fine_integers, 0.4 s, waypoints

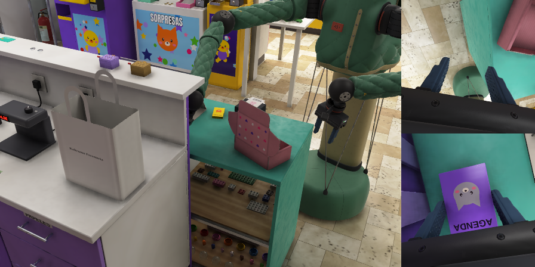R 1022 -333 41, 11 -46 -88, -97 -23 0, 74. L 811 279 186, -3 -17 -98, -14 -97 18, 60. Base. Camera 2070 835 996, -61 -59 -53, -69 72 0
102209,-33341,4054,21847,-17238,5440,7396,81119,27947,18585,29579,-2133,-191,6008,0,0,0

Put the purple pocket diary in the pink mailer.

89925,-28643,7189,25454,-13697,6421,6406,81081,27877,18648,29578,-2135,-187,6008,3,2,6
